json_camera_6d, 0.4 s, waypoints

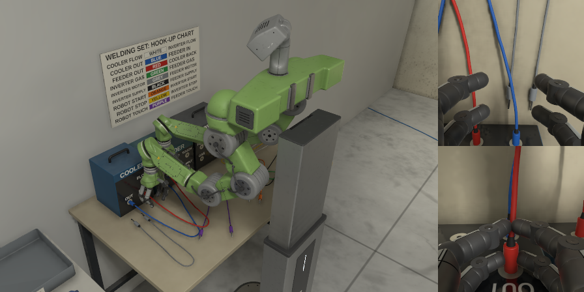R -250 120 1846, -2 84 54, -66 39 -64, 0, tips 19 -6 147, 18 8 147, -18 12 146, -18 -13 145. L -270 225 1640, 0 85 53, -67 39 -63, 44, tips 18 30 147, 18 -30 146, -18 -30 146, -18 30 147. Base. Camera 1227, 1 -85 -53
{"right": {"position": [-0.250, 0.120, 1.846], "rotation": [0.753, 0.366, -0.546, -0.657, 0.394, -0.643], "gripper": 0.000, "thumb": [0.019, -0.006, 0.147], "index": [0.018, 0.008, 0.147], "middle": [-0.018, 0.012, 0.146], "ring": [-0.018, -0.013, 0.145]}, "left": {"position": [-0.270, 0.225, 1.640], "rotation": [0.745, 0.357, -0.564, -0.667, 0.393, -0.633], "gripper": 0.044, "thumb": [0.018, 0.030, 0.147], "index": [0.018, -0.030, 0.146], "middle": [-0.018, -0.030, 0.146], "ring": [-0.018, 0.030, 0.147]}, "base": [0.000, 0.000, 0.000]}

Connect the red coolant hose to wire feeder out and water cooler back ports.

{"right": {"position": [-0.253, 0.119, 1.848], "rotation": [0.753, 0.378, -0.538, -0.657, 0.394, -0.643], "gripper": 0.000, "thumb": [0.019, 0.023, 0.128], "index": [0.018, -0.032, 0.118], "middle": [-0.018, -0.026, 0.120], "ring": [-0.018, 0.025, 0.121]}, "left": {"position": [-0.271, 0.225, 1.641], "rotation": [0.745, 0.357, -0.564, -0.667, 0.393, -0.633], "gripper": 0.044, "thumb": [0.019, 0.030, 0.146], "index": [0.018, -0.030, 0.146], "middle": [-0.018, -0.030, 0.146], "ring": [-0.018, 0.031, 0.147]}, "base": [0.000, 0.000, 0.000]}
